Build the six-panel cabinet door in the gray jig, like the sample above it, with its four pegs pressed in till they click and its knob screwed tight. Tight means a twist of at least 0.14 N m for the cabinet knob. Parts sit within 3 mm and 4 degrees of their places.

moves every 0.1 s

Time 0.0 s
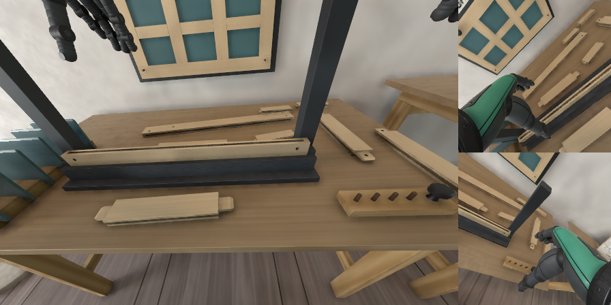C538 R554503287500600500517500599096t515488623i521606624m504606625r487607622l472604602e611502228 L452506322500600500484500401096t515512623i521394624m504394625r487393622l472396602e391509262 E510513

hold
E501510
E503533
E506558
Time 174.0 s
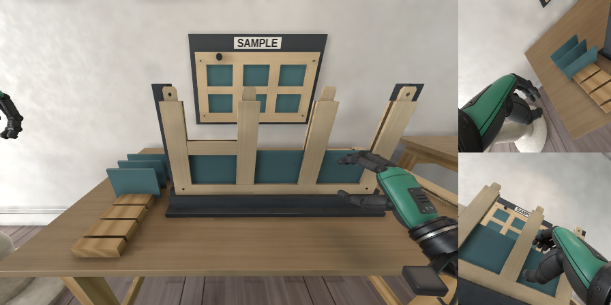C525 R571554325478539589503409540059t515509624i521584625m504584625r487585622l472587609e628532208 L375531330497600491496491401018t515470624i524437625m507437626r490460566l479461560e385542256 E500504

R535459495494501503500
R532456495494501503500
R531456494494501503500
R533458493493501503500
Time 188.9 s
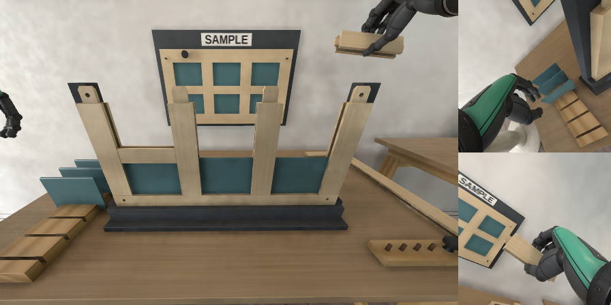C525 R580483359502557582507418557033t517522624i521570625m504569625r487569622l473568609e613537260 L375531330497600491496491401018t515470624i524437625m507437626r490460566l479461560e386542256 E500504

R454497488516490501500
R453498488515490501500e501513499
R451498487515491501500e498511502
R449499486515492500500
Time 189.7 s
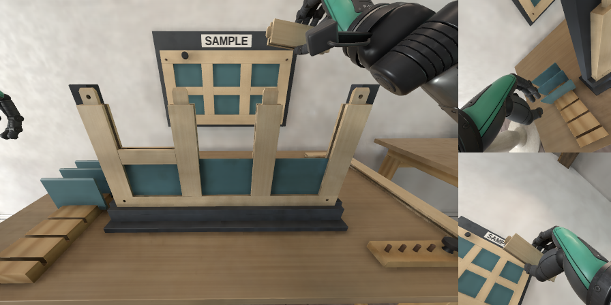C525 R536483348483519597498402519033t517522624i521570625m504569625r487569622l473568609e606551267 L375531330497600491496491401018t515470624i524437625m507437626r490460566l479461560e385542256 E500504

R449509484507500500500e473511521
R449511485505503500500e468509523
R450514485503505499500e462507523
R451517484501508499500e458505522
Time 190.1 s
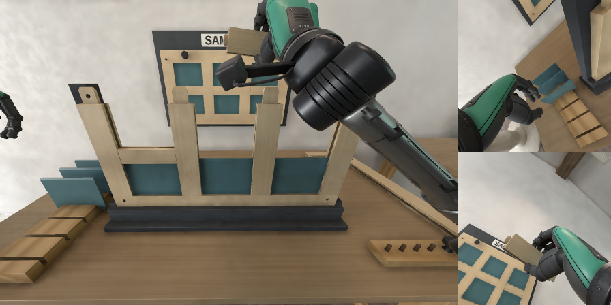C525 R514489342488513598499401513033t516522624i521570625m504569625r487569622l473568609e592555277 L375531330497600491497490401018t515470624i524437625m507437626r490460566l479461560e386542256 E500504

R453517484499509499500e456501520
R458518485499508499500e459500516
R470520490499506500500e471504509
R482520494499504500500e483507504
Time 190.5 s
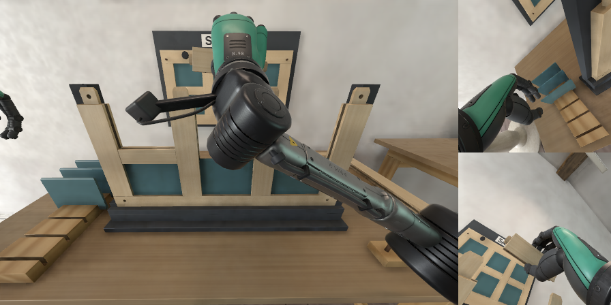C525 R499497336498514599500401514033t516522624i521570625m504569625r487569622l473568609e575557283 L375531330497600491496490401018t515470624i524437625m507437626r490460566l479461560e386542256 E500504

R493516497
R498512499
R500505500
R500502500
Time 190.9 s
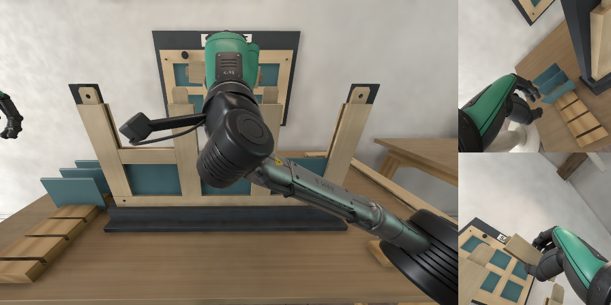C525 R497501336499514599500401514033t516522624i521570625m504569625r487569622l473568609e573559283 L375531330497600491496491401018t515470624i524437625m507437626r490460566l479461560e385542256 E500504

hold
hold
Rt499538486
hold
hold
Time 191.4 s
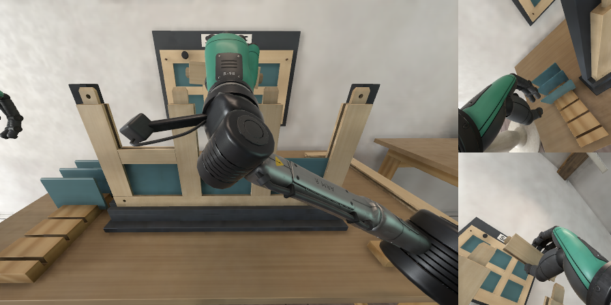C525 R497502336499514599500401514033t516522624i521569625m504570625r487569622l473568609e574559283 L375531330497600491496491401018t515470624i524437625m507437626r490460566l479461560e386542256 E500504

R501504500501500497500
R501510500502500494500
R502515501502500492500
R502516501502500490500
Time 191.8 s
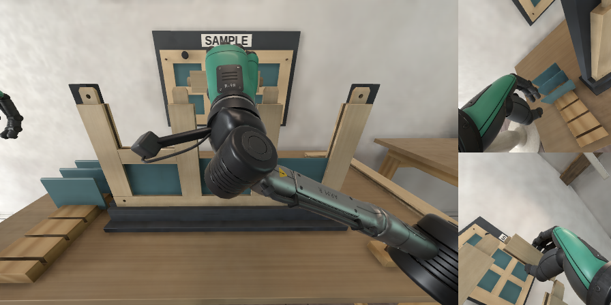C525 R498506336500512599492401512033t516522624i521569625m504570625r487569622l473568609e577561282 L375531330497600491496491401018t515470624i524437625m507437626r490460566l479461560e386542256 E500504

R501514501e511501496
R500510500501500498500
R498506499500500500500
R497503499500500501500
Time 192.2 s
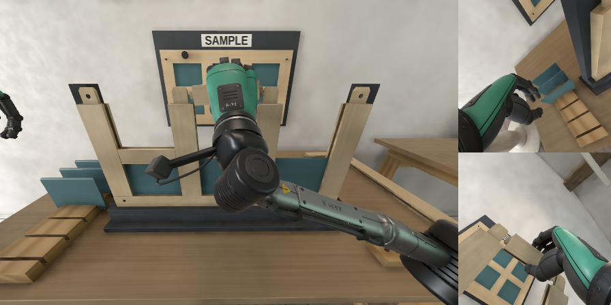C525 R498510337501511599486402511033t516522624i521569625m504570625r487569622l473568609e580562281 L375531330497600491496491401018t515470624i524437625m507437626r490460566l479461560e385542256 E500504

R499504500500500504500
R501506500500500506500
R501507500
R501507500
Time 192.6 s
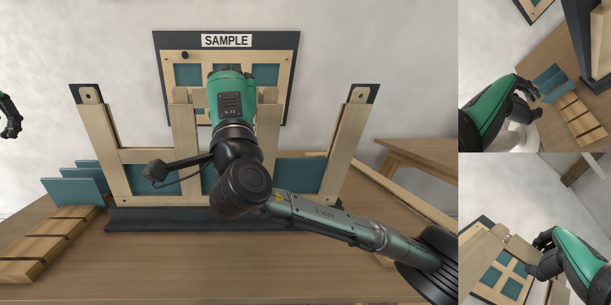C525 R498512337500511599492401511033t516522624i521569625m504570625r487569622l473568609e579565280 L375531330497600491496491401018t515470624i524437625m507437626r490460566l479461560e386542256 E500504

R501505499
R500503499
R500502500
hold
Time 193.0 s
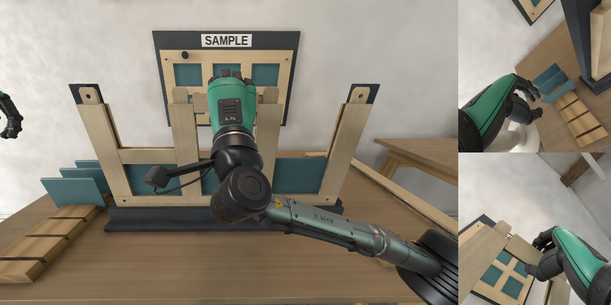C525 R498515337500511599492401511033t516522624i521569625m504570625r487569622l473568609e579566280 L375531330497600491496491401018t515470624i524437625m507437626r490460566l479461560e386542256 E500504

hold
hold
R501507499498500501500t499531489i499484495m500492497r501495499
R500516499495500501500t498523494i499488497m500494498r501496499
